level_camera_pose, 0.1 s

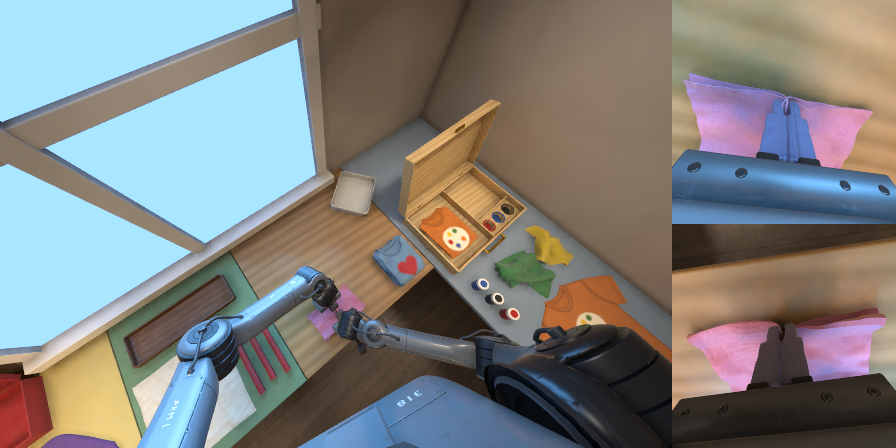R 33 938 -1, -5 100 5, -76 0 -65, 5. L -28 939 69, 4 100 -6, 76 1 65, 4. Base. Head -25 67. Camera 966, 0 92 40, 100 0 0
R508735250495600505424500435005 L493735267504600494576501565004 B500500500 E500500

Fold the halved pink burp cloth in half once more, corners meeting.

R508733250495600505424500435007 L493733267504600494576501565001
